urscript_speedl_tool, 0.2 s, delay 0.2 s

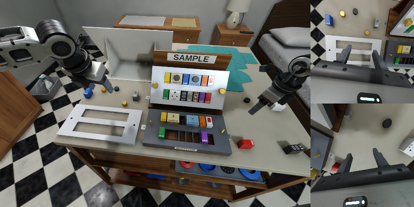R 410 425 356, -7 99 10, 82 0 57, 62. L -191 326 366, 9 94 33, 97 0 -26, 62. Base. Head -8 48. Camera 506, 0 75 66, 100 0 0

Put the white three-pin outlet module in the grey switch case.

speedl(in_tool([0.019, 0.247, 0.007, -0.16, 0.13, 1.07]), a=5) # right
rq_move(112) # right
speedl(in_tool([0.000, 0.000, 0.000, 0.00, 0.00, 0.00]), a=5) # left
rq_move(110) # left
set_base([0.000, 0.000, 0.00])
set_head([0.00, 0.00])
